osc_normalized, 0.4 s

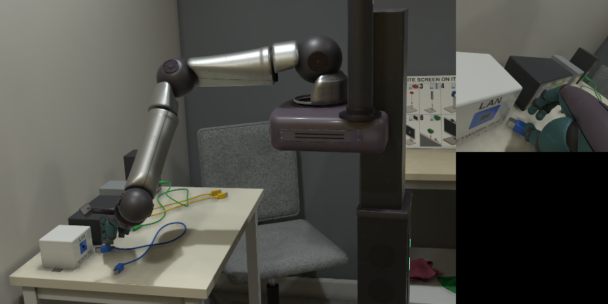R 560 215 26, 35 -14 -93, 56 -76 32, 17, tips 18 52 119, 21 84 126, 4 84 125, -9 33 68, -20 33 62. Base. Camera -227 1430 615, 34 -91 -25, -94 -33 -5

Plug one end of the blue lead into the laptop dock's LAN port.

[0.004, 0.007, -0.076, 0.000, 0.000, 0.000, 0.66, 0.000, 0.000, 0.000, 0.000, 0.000, 0.000, 0.000, 0.000, 0.000, 0.000, 0.000, 0.000, 0.000, 0.000, 0.000, 0.000, 0.000, 0.000]
